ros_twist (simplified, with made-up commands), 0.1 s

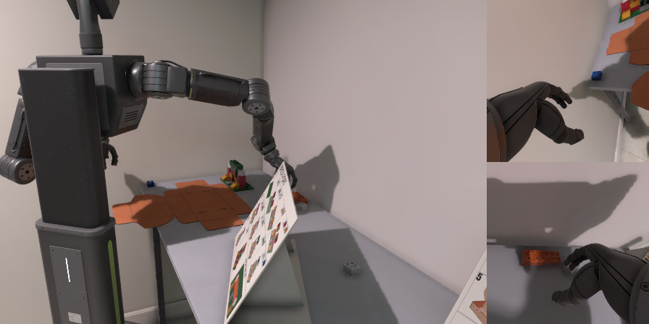R 446 -535 77, 0 1 -100, -17 -99 0, 49, tips 13 8 105, 20 70 105, 5 70 105, -8 34 55, -18 33 50. L 341 198 133, 0 0 -100, -100 0 0, 49, tips 13 -8 104, 20 -70 106, 5 -70 105, -8 -34 55, -18 -33 50. Base. Camera -952 -772 570, 92 27 -27, 28 -96 0

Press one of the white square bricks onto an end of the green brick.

right_twist: {linear: {x: -0.115, y: -0.170, z: -0.045}, angular: {x: -0.02, y: 0.02, z: -0.58}}
right_gripper: {position: 0.049}
right_thumb: {thumb_x: 0.000, thumb_y: 0.000, thumb_z: 0.000}
right_index: {index_x: 0.000, index_y: 0.000, index_z: 0.000}
right_middle: {middle_x: 0.000, middle_y: 0.000, middle_z: 0.000}
right_ring: {ring_x: 0.000, ring_y: 0.000, ring_z: 0.000}
right_little: {little_x: 0.000, little_y: 0.000, little_z: 0.000}
left_twist: {linear: {x: 0.000, y: 0.000, z: 0.000}, angular: {x: 0.00, y: 0.00, z: 0.00}}
left_gripper: {position: 0.049}
left_thumb: {thumb_x: 0.000, thumb_y: 0.000, thumb_z: 0.000}
left_index: {index_x: 0.000, index_y: 0.000, index_z: 0.000}
left_middle: {middle_x: 0.000, middle_y: 0.000, middle_z: 0.000}
left_ring: {ring_x: 0.000, ring_y: 0.000, ring_z: 0.000}
left_little: {little_x: 0.000, little_y: 0.000, little_z: 0.000}
cmd_vel: {linear: {x: 0.000, y: 0.000}, angular: {z: 0.00}}
